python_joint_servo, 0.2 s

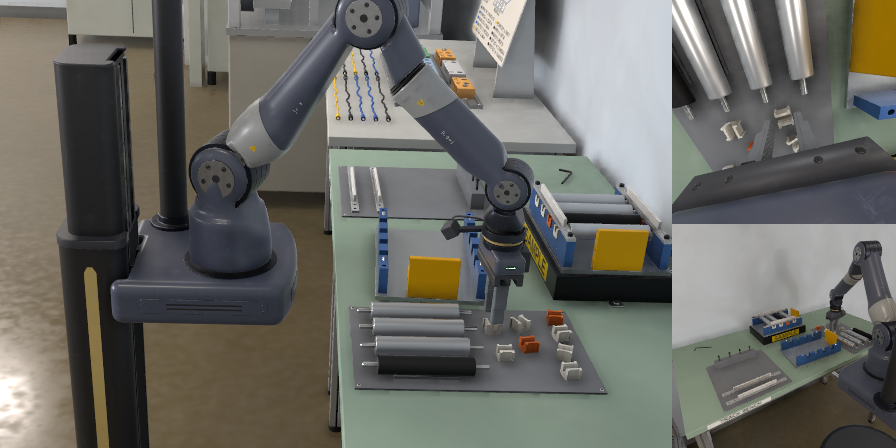R joints 18 44 86 0 49 158, 505 -146 40, 0 0 -100, -7 100 0, 30. Torso joints 523. Base. Camera 181 -1448 756, 4 92 -40, 100 -3 4
arm.servo_j([0.319, 0.774, 1.509, 0.002, 0.860, 2.754])
arm.gripper.move(0.030)
torso.move(0.523)
base.move(0.000, 0.000, 0.000)

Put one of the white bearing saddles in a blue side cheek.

arm.servo_j([0.319, 0.809, 1.516, 0.002, 0.818, 2.754])
